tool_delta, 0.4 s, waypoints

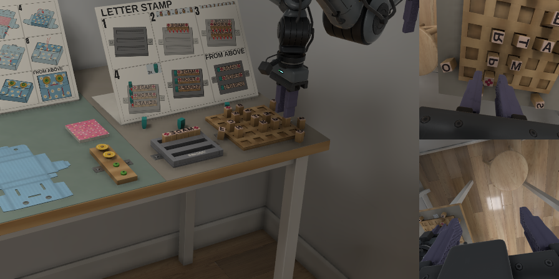R 494 477 1452, 0 100 0, 51 0 -86, 94. L 226 738 1593, 0 100 0, -50 0 87, 24. Base. Camera 794, 2 46 89, 100 -5 0

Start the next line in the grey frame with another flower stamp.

R500500500 L499501516500500500500 B500500500
